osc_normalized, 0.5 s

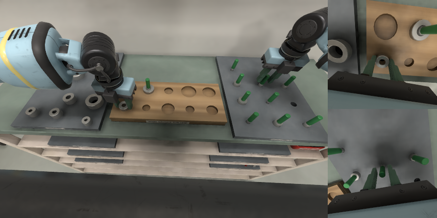R 601 -371 54, 10 -1 -99, -13 -99 0, 30. L 465 157 40, 6 -1 -100, -13 -99 0, 36. Base. Head 3 56. Camera 185 3 438, 56 3 -83, 4 -100 0

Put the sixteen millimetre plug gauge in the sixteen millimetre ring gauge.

[-0.001, 0.000, 0.011, 0.000, 0.000, 0.000, 1.00, 0.000, -0.001, 0.008, 0.000, 0.000, 0.000, -0.12, 0.000, 0.000, 0.000, 0.000, 0.000]
